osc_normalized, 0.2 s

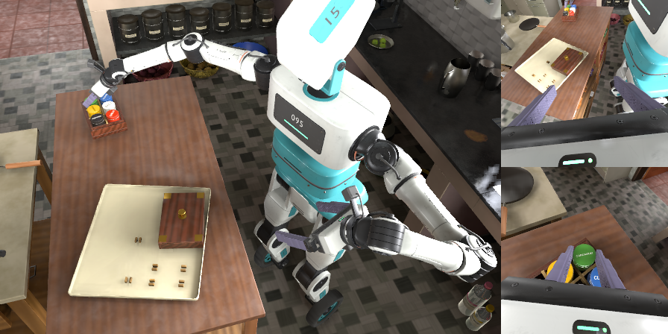R 471 -848 74, 36 -56 -74, -84 -55 0, 49. L 340 235 337, 3 -76 -65, -100 -3 0, 128. Base. Camera 819 601 1164, -44 -52 -74, -79 62 3

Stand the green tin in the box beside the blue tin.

[0.000, 0.000, 0.000, 0.000, 0.000, 0.000, 0.02, 0.000, 0.000, 0.000, 0.000, 0.000, 0.000, -1.00, 0.000, 0.000, 0.000]
